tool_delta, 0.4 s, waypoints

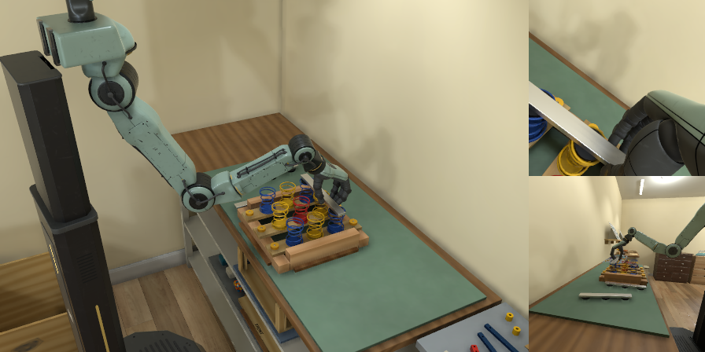R 207 960 1419, -1 100 3, 89 -1 45, 26, tips 20 32 149, 28 78 150, 5 77 150, -17 75 144. Camera 1112, 0 52 85, 100 1 0

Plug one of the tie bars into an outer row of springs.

R500500501500501500513t500493500i500508500m500508500r500511501
